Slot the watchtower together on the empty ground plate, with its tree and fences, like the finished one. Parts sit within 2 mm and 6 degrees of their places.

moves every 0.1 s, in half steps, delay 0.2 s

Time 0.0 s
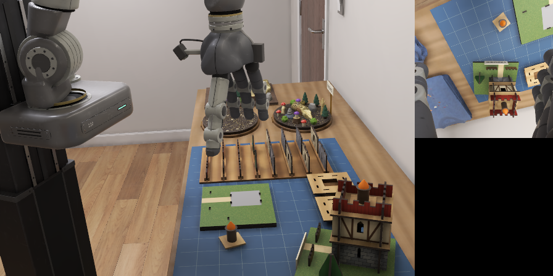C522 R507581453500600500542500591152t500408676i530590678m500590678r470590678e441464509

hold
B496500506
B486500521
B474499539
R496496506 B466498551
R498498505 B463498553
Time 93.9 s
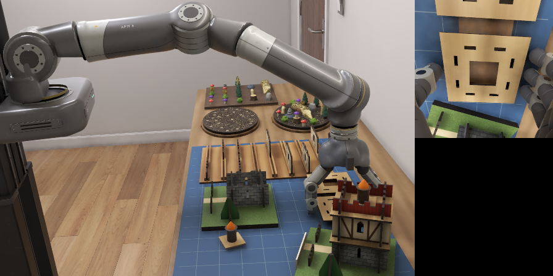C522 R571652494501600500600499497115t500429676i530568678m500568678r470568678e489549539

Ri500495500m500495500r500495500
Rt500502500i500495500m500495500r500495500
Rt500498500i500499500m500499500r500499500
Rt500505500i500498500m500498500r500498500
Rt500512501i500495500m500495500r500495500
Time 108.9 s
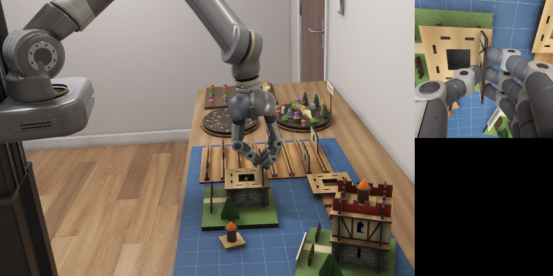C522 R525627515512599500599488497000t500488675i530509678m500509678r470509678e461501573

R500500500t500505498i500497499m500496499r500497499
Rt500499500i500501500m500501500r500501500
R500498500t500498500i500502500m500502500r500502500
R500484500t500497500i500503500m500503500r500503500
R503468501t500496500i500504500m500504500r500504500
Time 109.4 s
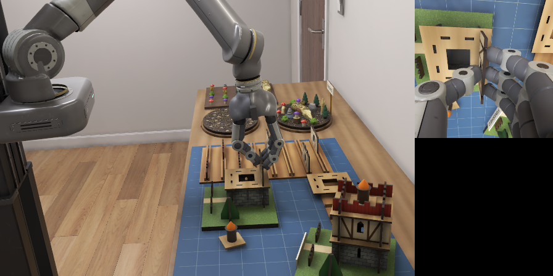C522 R525627514511599500599489497000t500486676i530510678m500510679r470510678e461501573

R512456517t500487500i500512500m500513500r500513500
R525456537501500502500t500489500i500512500
R540474561t500492500
R551494576499500503500e495528539
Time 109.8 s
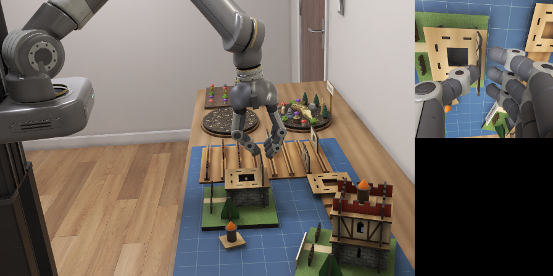C522 R527619517511599500599489497015t500479676i530517678m500518679r470518678e458498573

R554506583r500502500e502540540
R554508583e505538535
R553510581e508538529
R553512581501500502500e510540524
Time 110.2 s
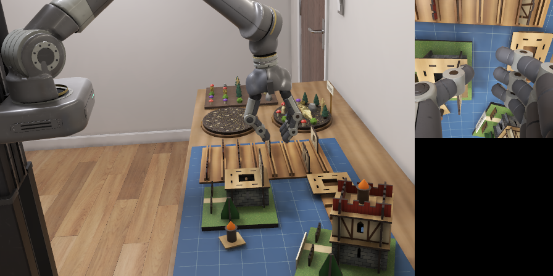C522 R538618534510600499599490497027t500474676i530524678m500524679r470524678e457503581

R553514581e513544520
R555516581e513546519
R553516580e515546515
R553518580502498499500e517548510
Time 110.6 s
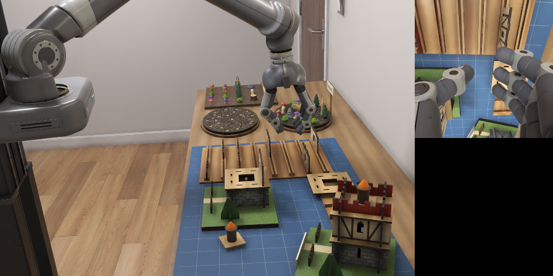C522 R548620550508600499600492497027t500474676i530524678m500524679r470525678e459512587

R554520579
R554522579500500500500
R553524580
R552528578502500499500
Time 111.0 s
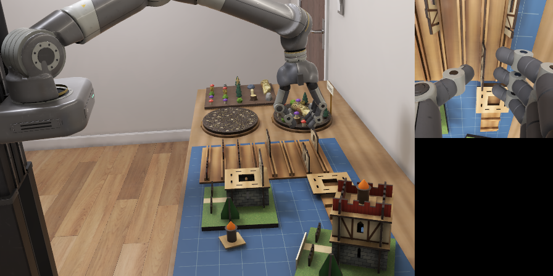C522 R561625570507600499600493498027t500474676i530524678m500524679r470525678e463524589

R546528565
R536528552502500499500
R523526533
R514522518502500499500
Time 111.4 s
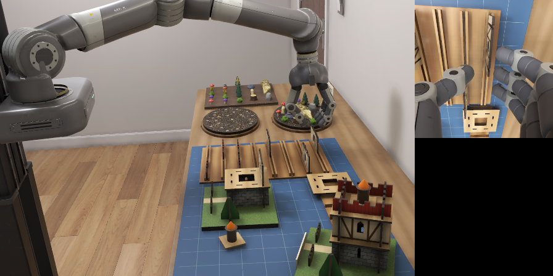C522 R572631586507600499600493497027t500474676i530524678m500524679r470525678e470538586

R508514508
R503508501
hold
R500500500
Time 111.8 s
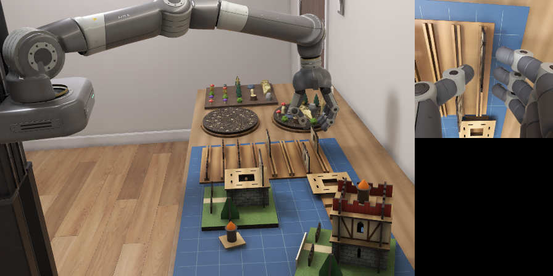C522 R574635590506600499600494497027t500474676i530524678m500524679r470525678e474545583

hold
hold
R499512498t500505500i500494500m500494500r500495500
R499522498
R502526499t500505500m500494500r500495500
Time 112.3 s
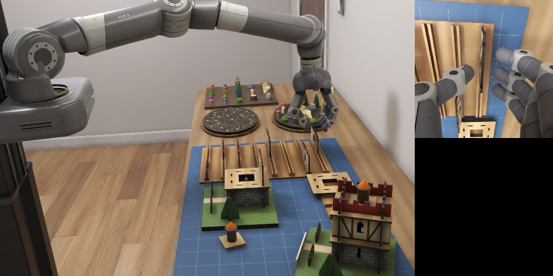C522 R574635590507600500600493497027t500474676i530524678m500524679r470525678e474545583

R502524499t500505500i500494500m500493500r500495500
R500518500t500505500i500494500m500493499r500495500
R500510500t500505500i500494500m500493499r500495500
Rt500505500i500494500m500494500r500495500
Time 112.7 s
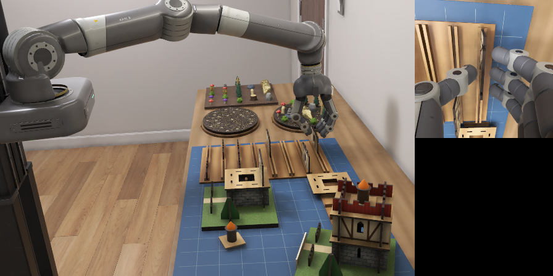C522 R575640590506600500600494497017t500478676i530519678m500518679r470520678e474548582

R500500500t500505500i500494500m500495500r500495500
Rt500505500i500494500m500495500r500495500
Rt500505500r500495500
Rt500500499i500499500m500499500r500495500
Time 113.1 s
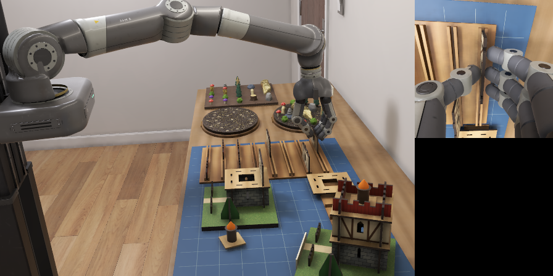C522 R575642590507600500600493497004t500484676i530512678m500511678r470514678e475549582

Rt500508496i500495497m500495497r500497498
Rt500516492i500491495m500490495r500494496
R500496500t500523489i500488494m500488494r500491495
R499480498e494494507
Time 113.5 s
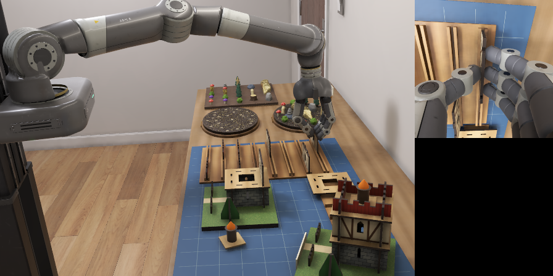C522 R575642590507600500600493497001t500485676i530509679m500509679r470509678e475549582

R496460495t500521490
R483442486500498496500m500488495
R468430468500500491500
R452432456500500491500
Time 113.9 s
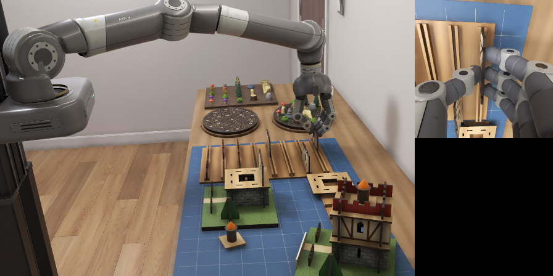C522 R574639590507600500600493497000t500487675i530508678m500508678r470509677e473546583

R442442443499500492500
R438450433497500493500e442420528
R432454429499500492500e441422519
R427462427499502492500e443424510
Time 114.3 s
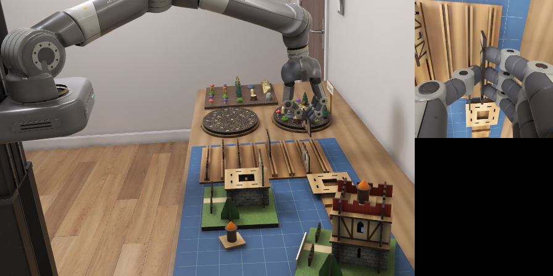C522 R567625582513599501599487498000t500487675i530508678m500508678r470509677e462526592

R424468422499502492500e447426499
R424472422499500492500e450428491
R424474422499500492500
R424480422499500492500
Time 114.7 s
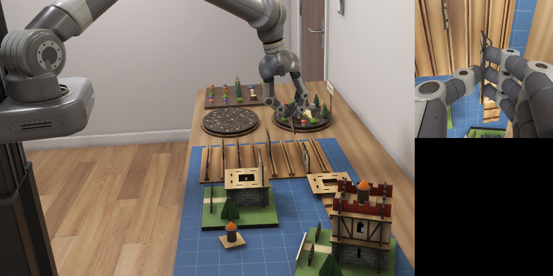C522 R550615564522598500598478497000t500487675i530508678m500508678r470509677e449508594

R424484422499500492500
R423488420499502492500e463442466
R423492420499502492500
R422500423499500492500
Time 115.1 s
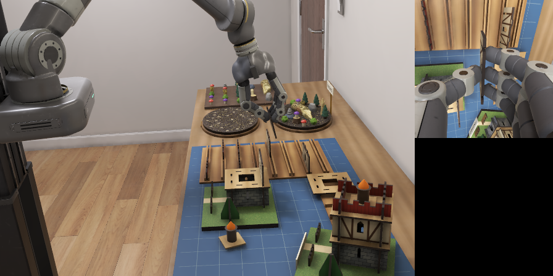C522 R533610547529596500596471497000t500487675i530508678m500508678r470509677e439492587

R423504420499500492500
R427516423499500492500e490458437
R429528428499500492500e504474444
R443542444499500492500e526496465
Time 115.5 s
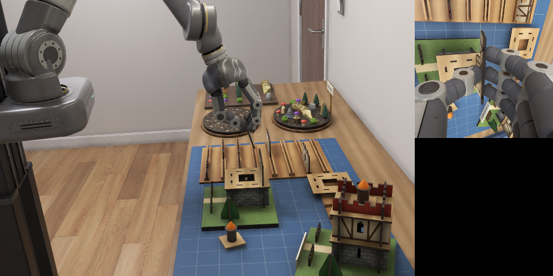C522 R516609529536593500593464497000t500487675i530508678m500508678r470509677e433478574

R461552460499500494500
R479552477498500495500
R494542492
R499526498499500498500
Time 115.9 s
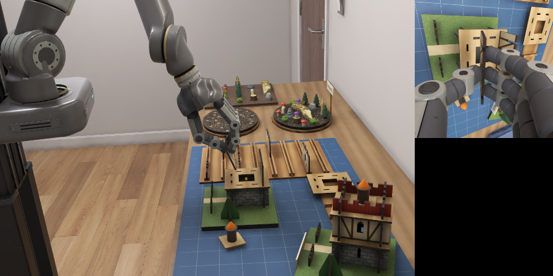C522 R503618516542591500591458497000t500487675i530508678m500508678r470509677e439478566

R498514501
R498506501
hold
hold
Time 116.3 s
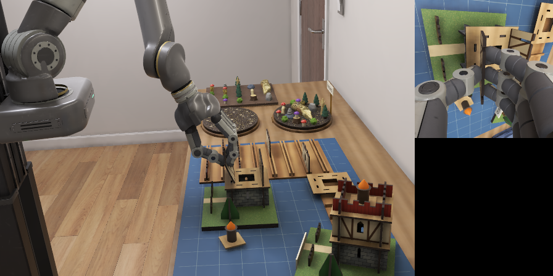C522 R502625515544590499590456497000t500487675i530508678m500508678r470509677e446484570

hold
R497504499499502503500
R494508501501504506500
R492508501502504504500
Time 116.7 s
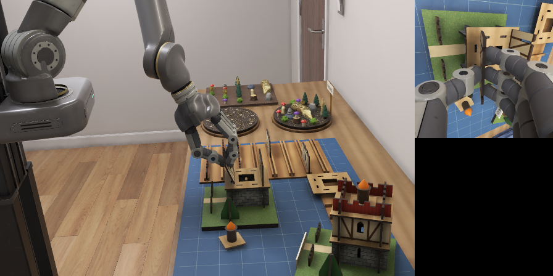C522 R502625515544590499590456497000t500487675i530508678m500508678r470509677e446484570

R494506501501502502500
R498506501501500506500
R504502500501500513500
R511500500502500519500
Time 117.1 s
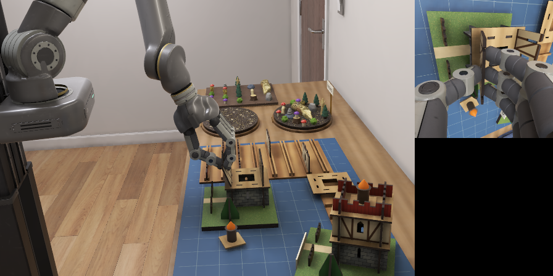C522 R501627515541591498591459495000t500487675i530508678m500508678r470509677e446485570

R517498499502500523500
R520500500501500526500
R520502500500500530500
R517502499500500530500
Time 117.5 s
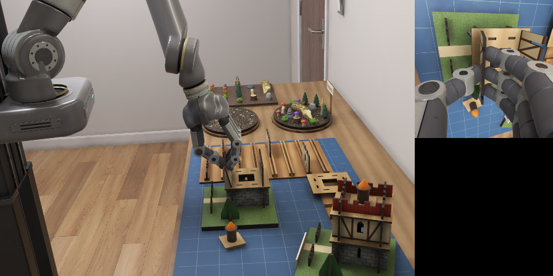C522 R503626515527596499596473495000t500487675i530508678m500508678r470509677e447483566

R510504498501500522500
R505506498500500511500
hold
hold
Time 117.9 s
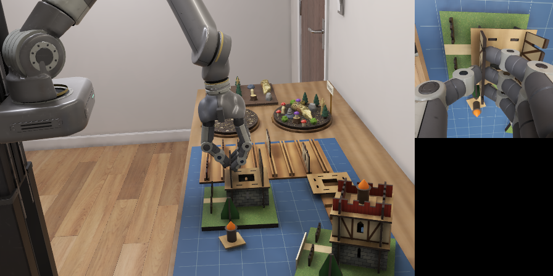C522 R506627515510600499599490495000t500487675i530508678m500508678r470509677e453490571

hold
R500502500t500513494i500493497m500492497r500494498
R500500500t500503499i500498500m500498500r500499500
Rt500499500i500501500m500501500r500501500
